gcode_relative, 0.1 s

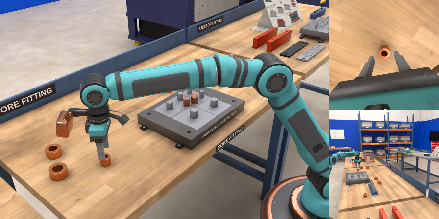R 613 686 919, 0 -1 -100, -63 77 0, 55. Camera -150 1231 1619, 57 -64 -51, -75 -66 -2

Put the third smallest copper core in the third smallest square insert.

G91 G1 X-0.5 Y0.1 Z-1.7
